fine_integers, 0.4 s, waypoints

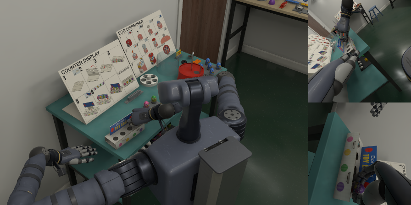R 501 -58 853, 65 -17 -74, 29 96 4, 24, tips 14 27 124, 24 66 125, 7 66 126, -10 42 56, -22 42 51. L 388 295 845, 4 -13 -99, -25 96 -14, 30, tips 55 -104 74, 27 -144 97, 4 -153 102, -18 -145 97, -40 -123 85. Base. Camera -496 493 1914, 65 -42 -64, -54 -84 1
50134,-5822,85293,3668,23790,-924,2362,1444,2742,12436,2379,6616,12540,651,6592,12556,-984,4225,5602,-2195,4195,5057,38768,29543,84517,-3897,30887,-2106,2955,5542,-10379,7388,2665,-14352,9678,394,-15316,10225,-1817,-14507,9736,-4028,-12331,8498,0,0,0

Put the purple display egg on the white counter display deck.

50134,-5807,85186,3665,23801,-927,3526,1438,2118,12445,2389,7282,12558,648,7341,12564,-975,4028,5794,-2129,4112,5124,38781,29547,84514,-3897,30886,-2104,2968,5549,-10374,7390,2660,-14363,9666,387,-15329,10210,-1824,-14504,9739,-4061,-12459,8398,1,3,2
